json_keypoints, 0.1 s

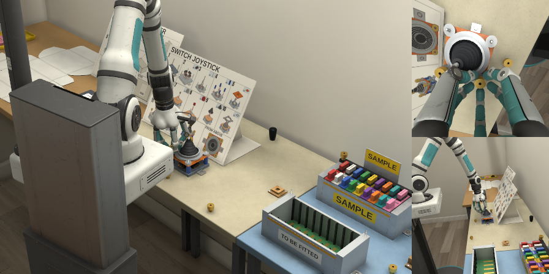R 449 137 877, 6 -9 -99, -64 76 -11, 27, tips 0 -21 146, 20 -6 146, 13 18 147, -13 17 146, -20 -6 146. Base. Camera -980 -1042 2034, 69 50 -52, 59 -81 0
{"arm": {"points": [441.9, 147.8, 996.7, 464.3, 119.2, 879.9, 434.5, 154.7, 874.8], "thumb": [0.0, -21.0, 146.2], "index": [20.2, -6.2, 146.2], "middle": [12.5, 17.9, 147.0], "ring": [-12.6, 16.9, 146.2], "little": [-19.8, -6.1, 146.2]}, "base": [0.0, 0.0, 0.000]}

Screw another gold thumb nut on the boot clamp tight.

{"arm": {"points": [442.3, 146.9, 995.5, 465.2, 119.0, 878.6, 434.9, 154.3, 873.7], "thumb": [0.0, -20.5, 146.3], "index": [20.9, -6.3, 146.7], "middle": [12.5, 18.1, 147.0], "ring": [-12.0, 17.0, 146.7], "little": [-19.3, -6.1, 146.4]}, "base": [0.0, 0.1, 0.000]}
